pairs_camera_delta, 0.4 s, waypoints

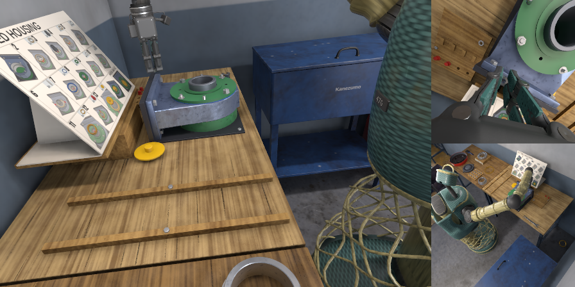R -201 -253 841, 8 82 56, 33 51 -80, 13. Base. Camera 1266, -9 -83 -55

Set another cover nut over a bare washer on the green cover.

position x=+62 y=+54 z=-61 rotation rx=-1.4 ry=-8.8 rz=-6.4 grip=-4 | base forward=+0 left=+0 turn_left=-0.1
